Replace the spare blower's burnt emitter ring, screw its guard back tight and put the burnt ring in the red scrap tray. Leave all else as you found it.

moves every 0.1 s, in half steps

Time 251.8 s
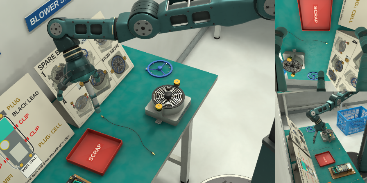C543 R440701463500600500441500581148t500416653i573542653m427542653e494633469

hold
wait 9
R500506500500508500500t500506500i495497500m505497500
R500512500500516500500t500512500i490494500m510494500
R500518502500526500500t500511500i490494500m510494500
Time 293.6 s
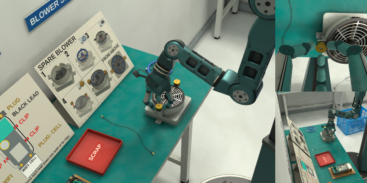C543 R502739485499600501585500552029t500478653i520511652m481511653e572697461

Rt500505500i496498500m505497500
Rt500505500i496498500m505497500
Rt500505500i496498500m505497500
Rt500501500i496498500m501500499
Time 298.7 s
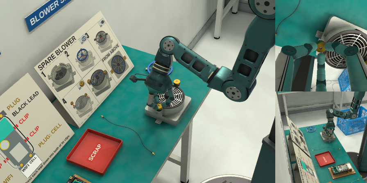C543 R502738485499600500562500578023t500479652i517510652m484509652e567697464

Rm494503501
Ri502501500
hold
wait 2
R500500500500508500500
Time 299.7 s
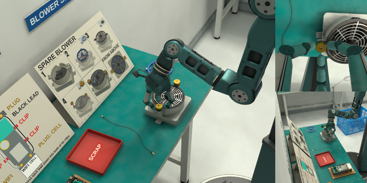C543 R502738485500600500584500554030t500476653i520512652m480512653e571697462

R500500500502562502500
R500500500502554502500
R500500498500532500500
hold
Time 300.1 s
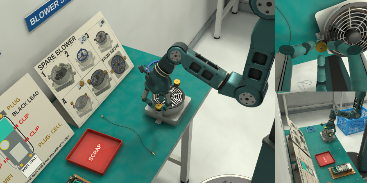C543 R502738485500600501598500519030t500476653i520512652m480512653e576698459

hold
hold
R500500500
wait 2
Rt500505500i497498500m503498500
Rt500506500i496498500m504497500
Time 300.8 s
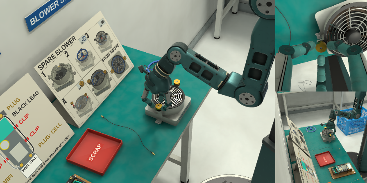C543 R502738485500600501598500520030t500477653i520512652m480512653e576698459

Rt500506500i496498500m505497500
Rt500506500i496498500m505497500
Rt500506500i496498500m505497500
Rt500506500i496498500m505497500
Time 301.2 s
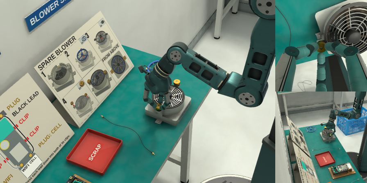C543 R502738485500600501598500520015t500486653i515509652m486508653e576698459

Rt500506500i496498500m505497500
Rt500506499i496498500m505497499
R500502502t500501499i499500500m506497499
R500502502t500505498i496497498m506497497
Rt500509496i491495495m510494494
Rt500512494i486492492m515492491
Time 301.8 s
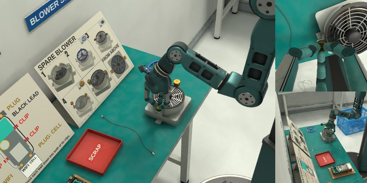C543 R502738485500600501598500520010t500489653i513507653m488507654e575698459

R500500500
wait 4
Rt500511494i487493492m514492491
Rt500503496i494496495m506496494
Rt500491498i504502498m495503497
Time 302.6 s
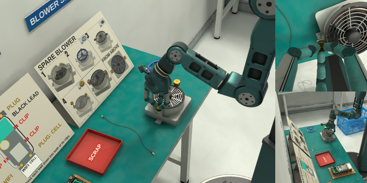C543 R502738485500600501598500520011t500488652i513508652m488507653e576698459

Rt500485499i510506499m489506499
Rt500485501i511506501m488507501
Rt500492501i508504501m492505501
hold
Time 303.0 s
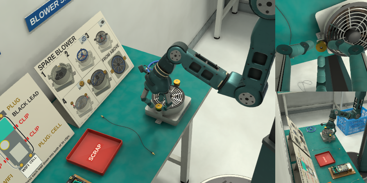C543 R502738485500600501598500520037t500473652i523513652m477513652e576698459

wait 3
Ri499500500
R500502500e504494498
Re506486498
Re506476496
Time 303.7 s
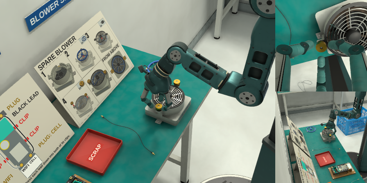C543 R502738485500600501598500520037t500473652i523513652m477514652e576696459

Re508470496
Re508464496
Re508462496
Re506462496
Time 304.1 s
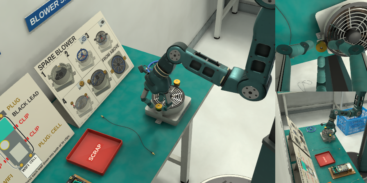C543 R502738485500600501598500520037t500473652i523513652m476514652e577689458

Re506464498
Re504470498
R500498500e504476498
Re502484498
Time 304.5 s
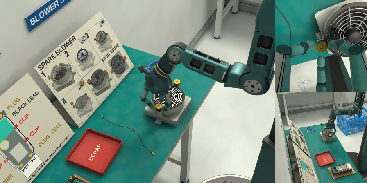C543 R502738485500600501598500520037t500473652i523513652m476514652e578682458

hold
hold
hold
hold
R500500500500502500500
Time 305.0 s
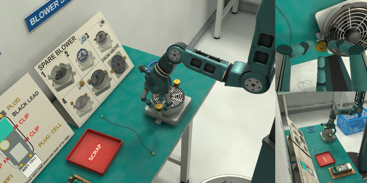C543 R502738485500600501598500520037t500473652i523513652m476514652e578681458

R500502500500508500500
R500504500500514500500
R500506502500522500500
R500506502500526500500
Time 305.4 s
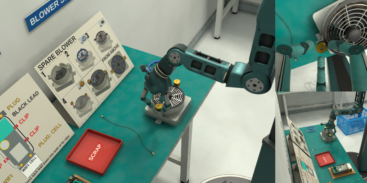C543 R501739485500600501600500507037t500473652i523513652m476514652e578681457

R502506502500526500500
R500506500500526502500
R500506500500528502500
R498506500500524500500
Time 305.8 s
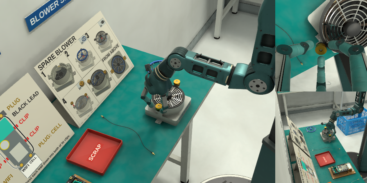C543 R502740485499600500599501487037t500473652i523513652m476514652e580681457

R498504500500518500500
R498502500500512500500
R500500500500506500500
hold
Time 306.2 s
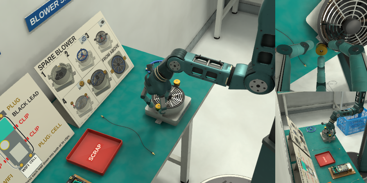C543 R501741485500600500598501480037t500473652i523513652m476514652e580681457

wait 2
Rt500505500i496498500m504498500
hold
Rt500505500i496498500
Rt500505500i496498500m504498500
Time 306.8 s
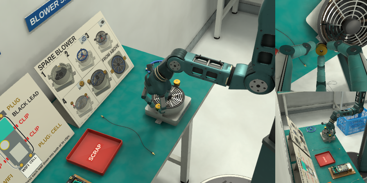C543 R501741485499600500598501480029t500478652i519511652m480512652e580681457

Rt500505500i496498500m504498500
Rt500505500i496498500m504498500
Rt500501500i499500500m501500500
Rt500505498i494496497m506497497
Rt500510495i488493493m512493494
Rt500513493i483490490m516491491
R500500500i484491491
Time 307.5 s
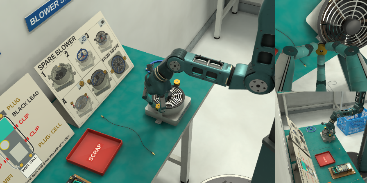C543 R501741485499600500598501480020t500483652i516509652m483510652e580681457

hold
hold
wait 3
R500498500500488500500
R500498500500472500500
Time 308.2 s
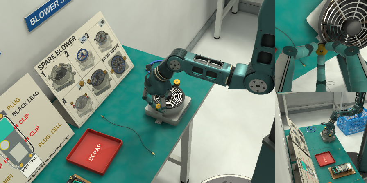C543 R501741485500600500599501486020t500483652i516509652m483510652e580681457

R500500500500454500500
R500500500500442500500
R502500500500436500500
R500500500500434500500
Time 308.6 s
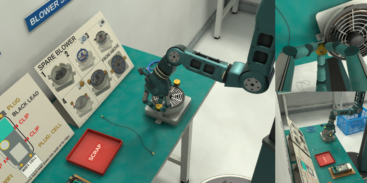C543 R501741485499600500596501528020t500483652i516509652m484510651e577681458

R500500500500434500500
R502500500500434500500
R500500502500434500500
R500498502500434498500
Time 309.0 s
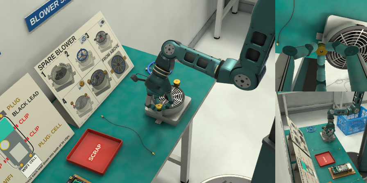C543 R501741485499600500571500570020t500483652i516509652m484510651e571681462

R500498502500434498500
R500500502500434500500
R500498502498436500500
R500498502500438500500
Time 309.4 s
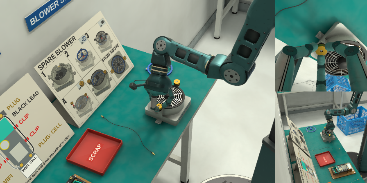C543 R501741485499600499531501595020t500483652i516509652m484509651e564680466

R500500502500448498500
R500498502500462498500
R500498502500480500500
hold
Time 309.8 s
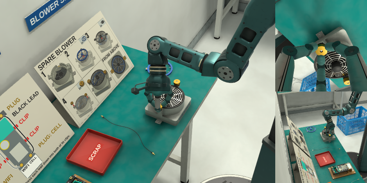C543 R501741485499600499507501600020t500483652i516509652m484510651e560679469

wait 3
Rt500506498i492495497m507496497
Rt500501500i499500500m501500500
Rt500499500i501500500m499500500
Rt500499499i501501499m499501499
Rt500498499i502501499m498501499
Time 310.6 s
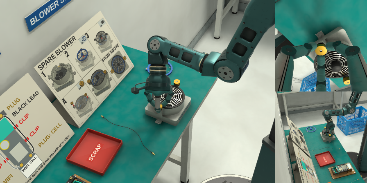C543 R501741485499600499508501600024t500480652i517510652m482511651e559679469

Rt500498500i502501500m498501500
Rt500494500i505503501m496503501
hold
hold
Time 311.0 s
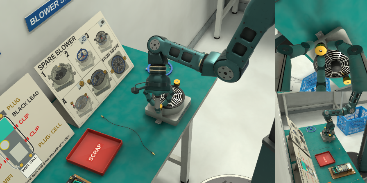C543 R501741485499600499508501600034t500474652i522512652m478513652e559679469

hold
R500500500500510500500
R500500500500528500500
R500502500500550500500
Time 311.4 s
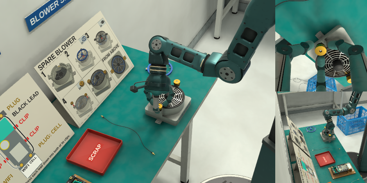C543 R501741485499600500522501598035t500474652i522513652m478513652e561679468

R500502500500574500500
R500500500500586500500
R502498498500592500500
R502498498502592500500
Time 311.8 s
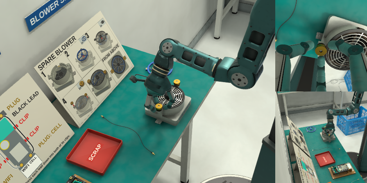C543 R501741485500600500570500572035t500474652i522513652m478513652e569681463

R500500498502592500500
R500500500500592502500
R500500500500590502500
R500500498502580502500
